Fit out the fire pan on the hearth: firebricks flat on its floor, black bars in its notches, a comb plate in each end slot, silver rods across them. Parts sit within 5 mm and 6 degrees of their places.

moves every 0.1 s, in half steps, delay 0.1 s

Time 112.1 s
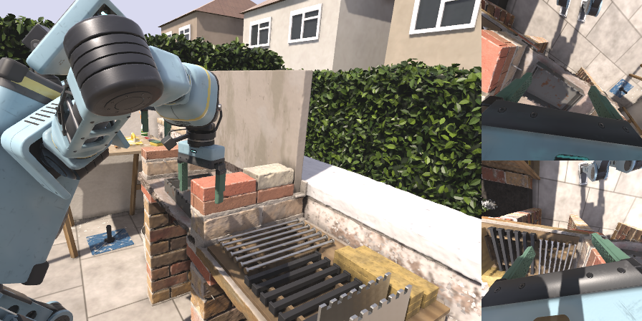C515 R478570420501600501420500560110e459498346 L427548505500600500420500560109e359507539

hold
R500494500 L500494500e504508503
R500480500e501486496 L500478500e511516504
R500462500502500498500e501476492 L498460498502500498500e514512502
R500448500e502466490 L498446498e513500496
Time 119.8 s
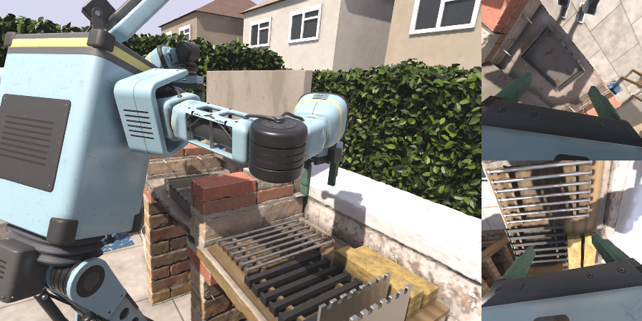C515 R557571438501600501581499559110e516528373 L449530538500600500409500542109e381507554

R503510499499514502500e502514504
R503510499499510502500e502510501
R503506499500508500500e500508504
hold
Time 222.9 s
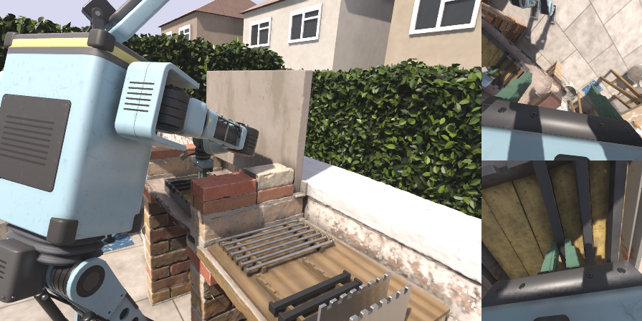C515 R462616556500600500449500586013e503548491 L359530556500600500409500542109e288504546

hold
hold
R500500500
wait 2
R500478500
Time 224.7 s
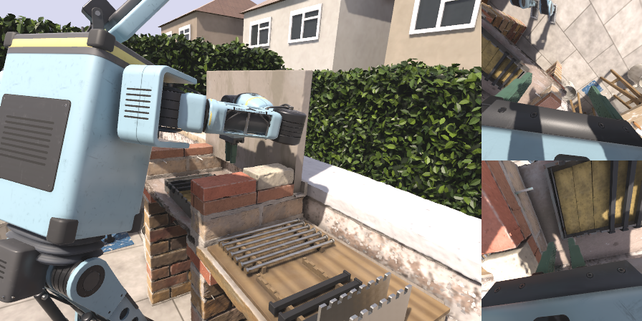C515 R495575521500600500448500586025e533529457 L359530556500600500409500542109e288504546

R575468400
R573478395
R570490392
R565498389
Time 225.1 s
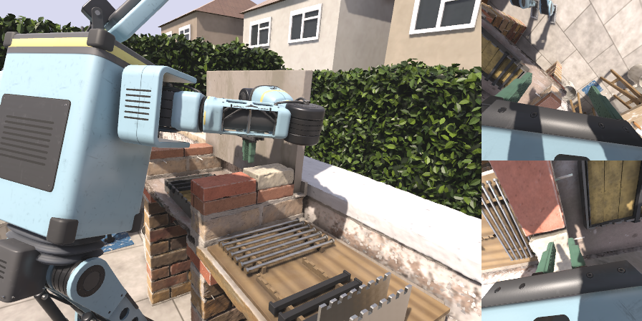C515 R513569496500600500448500586025e538522423 L359530556500600500409500542109e288504546

R560506389
R557514387
R554522388
R549532388e444474382
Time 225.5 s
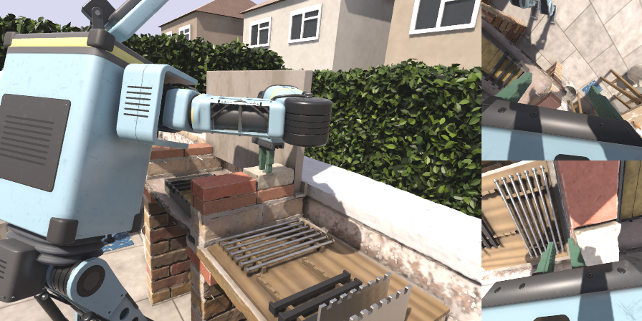C515 R526572472500600500448500586025e531517395 L359530556500600500409500542109e288504546

R545540387e437476394
R540546389e433474405
R537550389e434472419
R536554391e437474433
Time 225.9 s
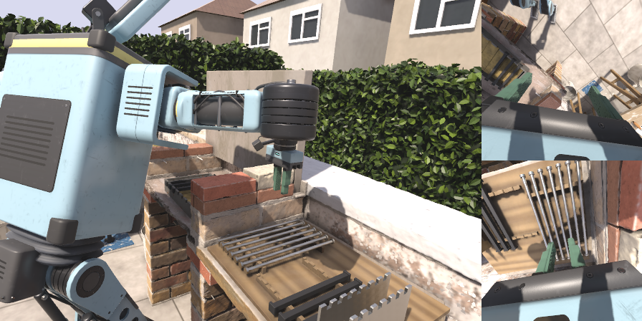C515 R535581447500600499448501585025e517511374 L359530556500600500409500542109e288504546

R536554391e440478444
R537554389500500500500e444484453
R536552391e450488462
R537552392e458492469
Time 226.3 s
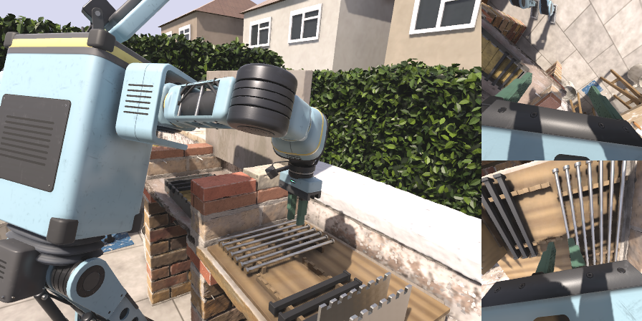C515 R543593423500600499448501585025e505507363 L359530556500600500409500542109e288504546

R536554394e467498476
R533550404
R528544417
R517538447
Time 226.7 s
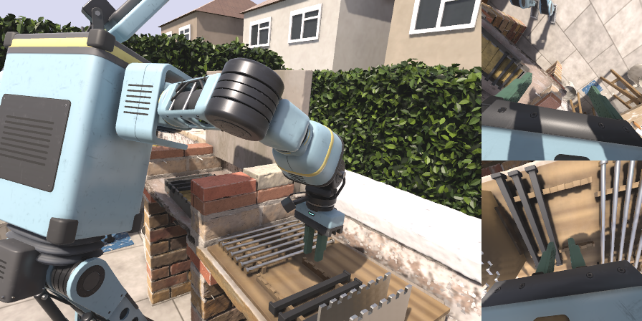C515 R550604402500600499447501585025e500508360 L359530556500600500409500542109e288504546

R508534475
R502526492
R503518499
hold
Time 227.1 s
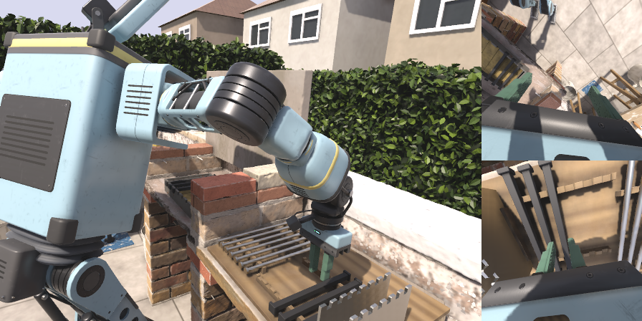C515 R551610398500600498447501585025e501509361 L359530556500600500409500542109e288504546

R499502502
hold
R500500500
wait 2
R500512500503502499500
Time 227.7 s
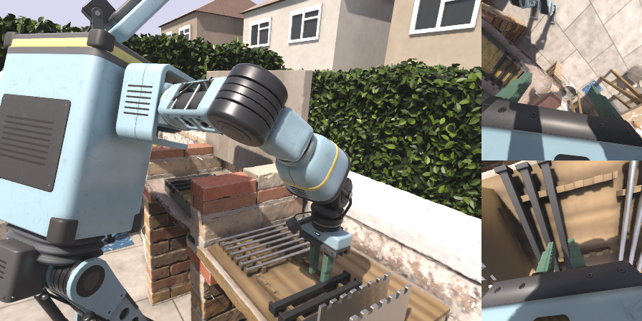C515 R551610398500600498447502585025e502509361 L359530556500600500409500542109e288504546

R500524500
R500530500502502501500e506518501
R502532501
R500530500
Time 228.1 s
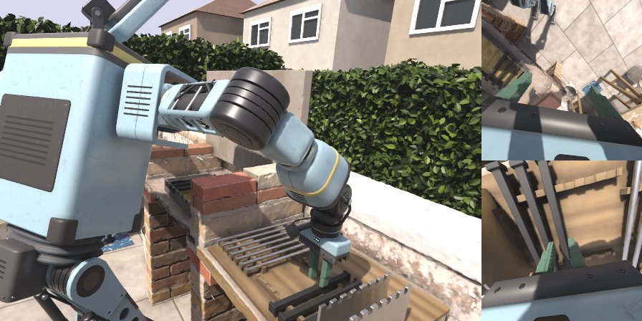C515 R551614398500600500448500586025e503511361 L359530556500600500409500542109e288504546

R500526500
R500518500
R500514500
hold
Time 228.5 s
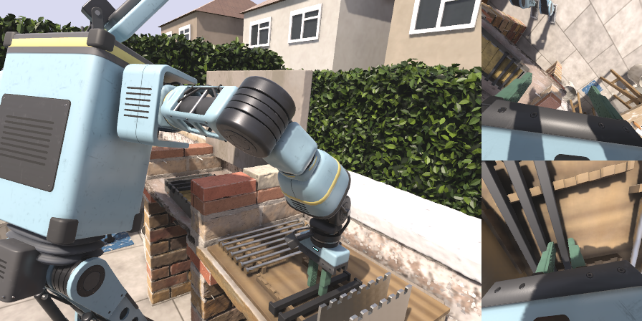C515 R551620398500600500448500586025e505514363 L359530556500600500409500542109e288504546

hold
hold
R500500500500500500474
hold
hold
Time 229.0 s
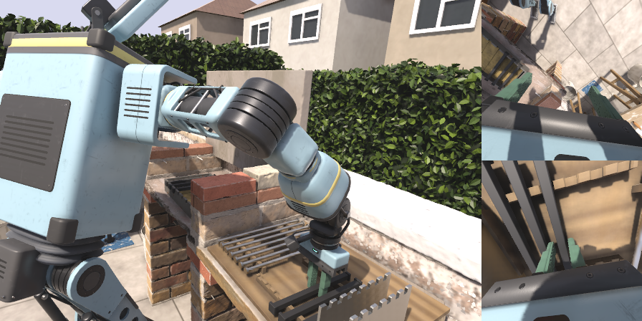C515 R551621398500600500448500586017e506514363 L359530556500600500409500542109e288504546

hold
hold
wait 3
R500478500
R496452507
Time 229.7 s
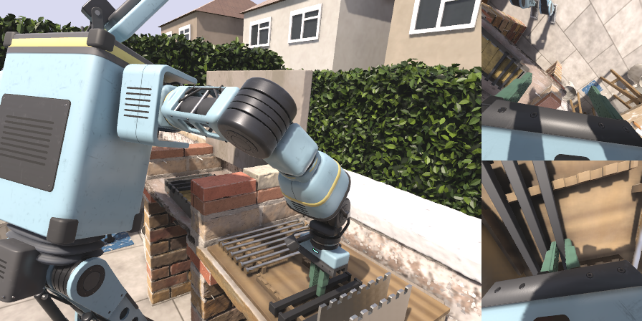C515 R551620398500600500448500586013e505513363 L359530556500600500409500542109e288504546

R486432536
R477424568e490482497
R470426591e502490504
R466430605e515496511
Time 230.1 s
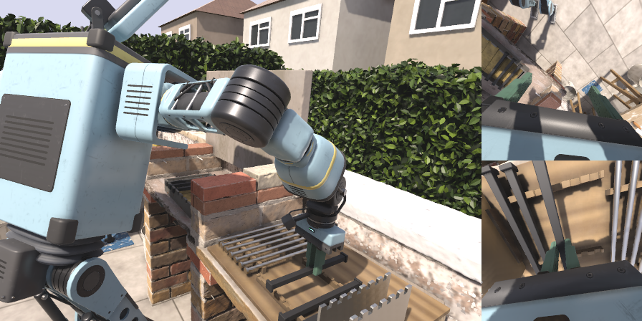C515 R549608406500600500449500586013e503509361 L359530555500600500409500542109e288504546

R464434609e527500521
R465436607e537506528
R464434609e545510538
R464434609500498500500e552516546
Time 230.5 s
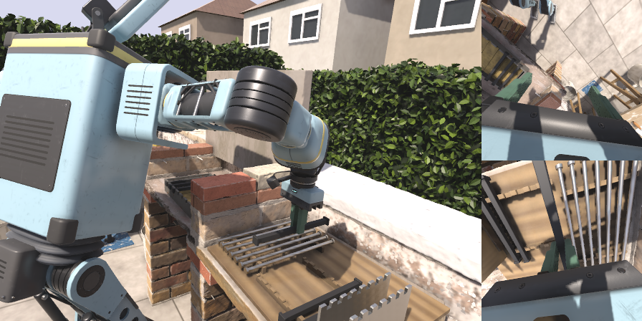C515 R541594429500600500449500586013e508509365 L359530556500600500409500542109e288504546

R463436608e557520557
R464436609e561522566
R463440608499500502500e566524578
R460444611e567526595
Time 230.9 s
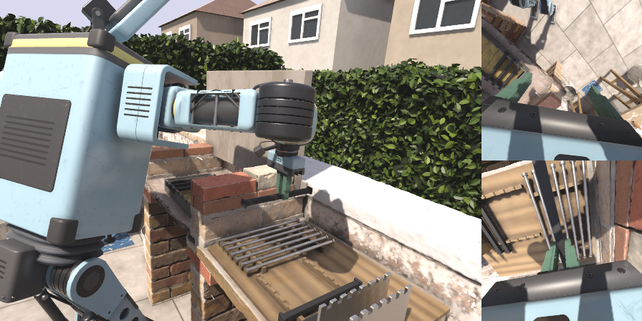C515 R533579456500600500449500586013e524515382 L359530556500600500409500542109e288504546

R457452614
R451464612
R445472614501500498500
R441482614
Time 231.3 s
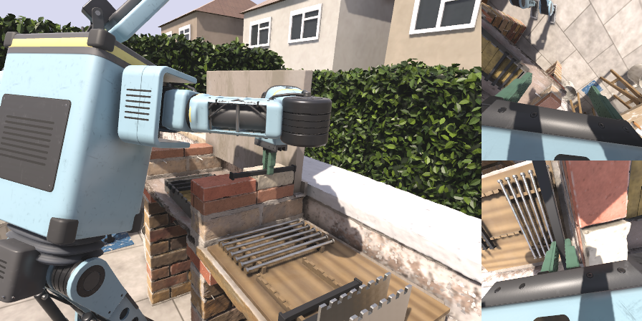C515 R524570478500600500449500586013e533518401 L359530556500600500409500542109e288504546

R435494615
R432504613
R427520605e497516632
R425534600e486518624
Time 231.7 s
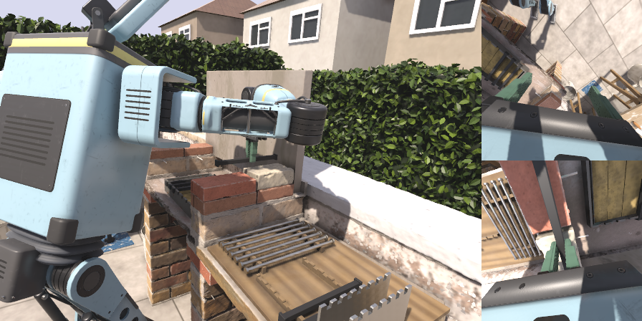C515 R508569505500600500449500586013e538524438 L359530556500600500409500542109e288504546

R425548593e475526618
R424560587e467532608
R424572578e461538598
R425576572e455540589
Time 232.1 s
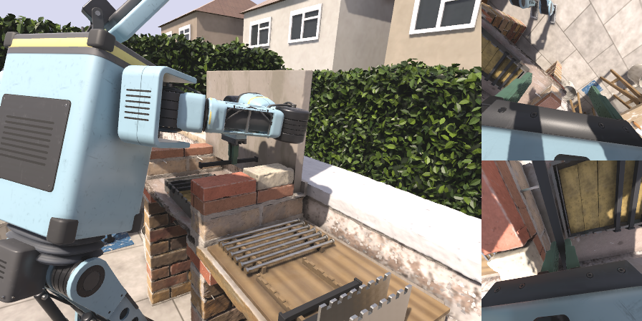C515 R491581525500600500449500586013e531530462 L359530556500600500409500542109e288504546

R425582569e449544584
R426578568e442542580
R431574562500500500500e441540570
R444566553e447536555
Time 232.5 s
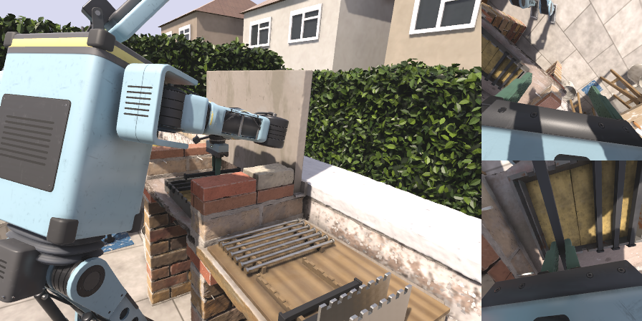C515 R475598540500600500449500586013e519540479 L359530556500600500409500542109e288504546

R465554535e462528533
R484542516e480520514
R497526505
R501520498
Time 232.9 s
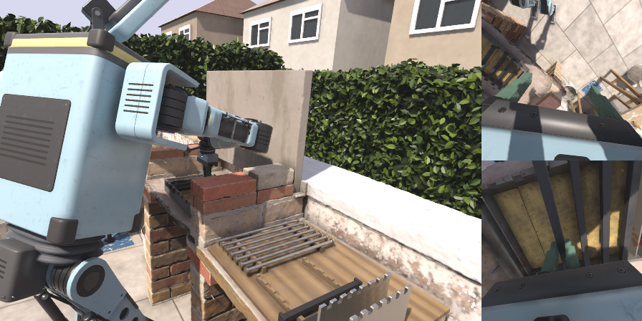C515 R468608546501600500449500586013e514544484 L359530556500600500409500542109e288504546

hold
R502500501
hold
R500498500
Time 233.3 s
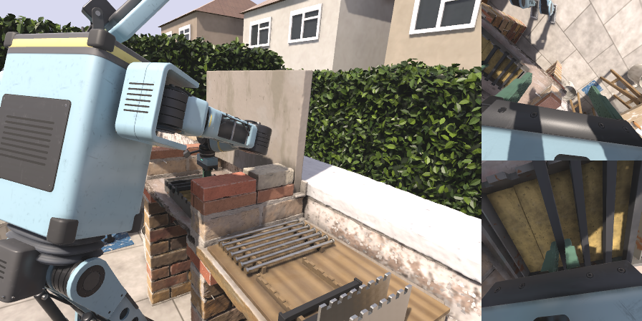C515 R468611546501600500449500586013e513545484 L359530556500600500409500542109e288504546

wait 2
R501500498
R501506498
R500510500
R500510500
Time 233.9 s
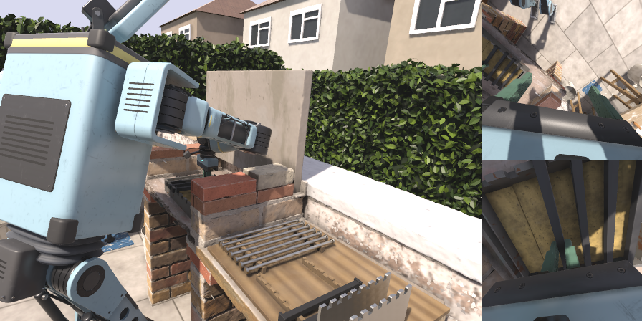C515 R468612546500600500449500586013e513545484 L359530556500600500409500542109e288504546

R500508500
R500508500
R498510499
R498510499
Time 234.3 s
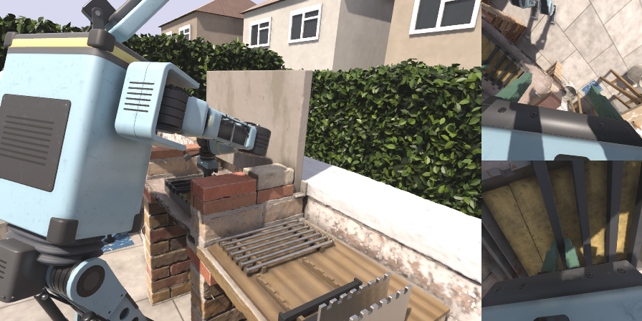C515 R468615546501600500449500586013e512547484 L359530556500600500409500542109e288504546

R500508500
R500504500
hold
hold
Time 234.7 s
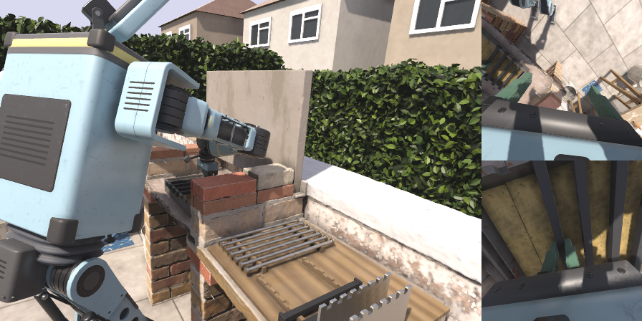C515 R468616546501600500449500586013e512548483 L359530556500600500409500542109e288504546

R500500500500500500512
hold
R500502500
hold
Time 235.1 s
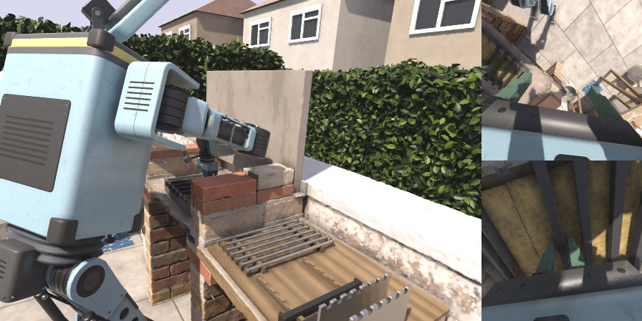C515 R468616546501600500449500586025e512548483 L359530556500600500409500542109e288504546

hold
hold
R500478500
R501452498
R511422490
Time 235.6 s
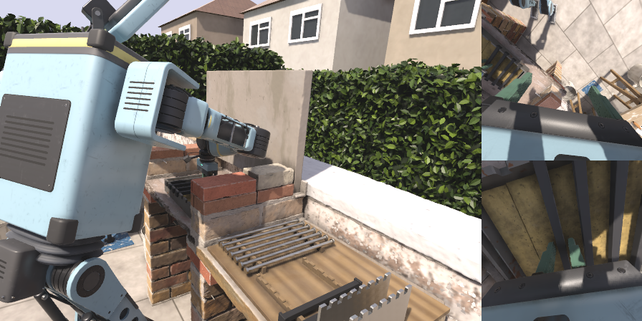C515 R468613546500600500449500586025e513546483 L359530556500600500409500542109e288504546

R526408476e537452480
R549408457e553448457
R567418437e562454434
R575424428e560458421
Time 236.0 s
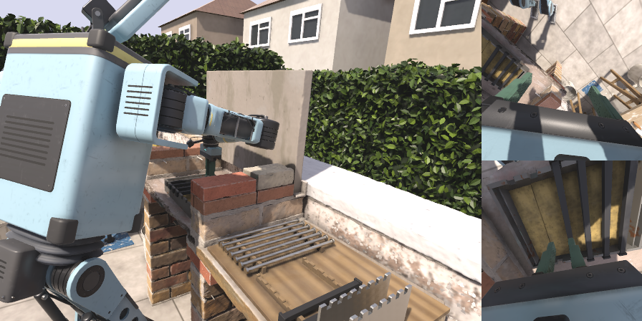C515 R476595539501600501449500586025e524536474 L359530556500600500409500542109e288504546

R576428426497498501500
R578430425
R578434423
R576442417
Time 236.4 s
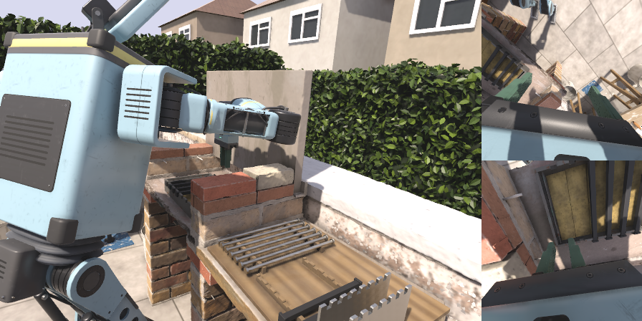C515 R492579524500600500449500586025e534528455 L359530556500600500409500542109e288504546

R576454410
R574466402
R572476396
R567490393
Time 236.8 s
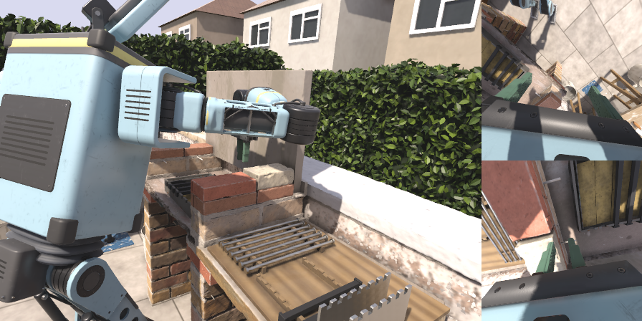C515 R509570504500600500449500586025e539523429 L359530556500600500409500542109e288504546

R565500389
R560508389
R557514390
R554522388
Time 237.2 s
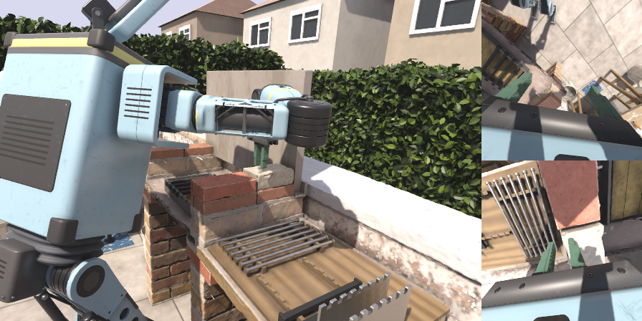C515 R521570483500600500449500586025e535520407 L359530556500600500409500542109e288504546

R549530388e442476385
R544538389500500500500e436480395
R540544391e433480408
R540548389e433476421
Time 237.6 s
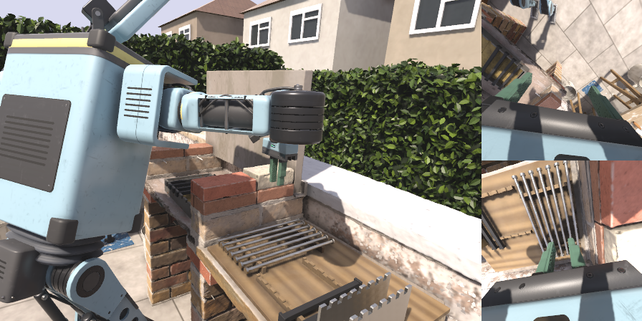C515 R533577455500600500448500586025e520513377 L359530556500600500409500542109e288504545

R540550389e434478434
R540548389e437482445
R539548390e445486456
R539548390e452490463
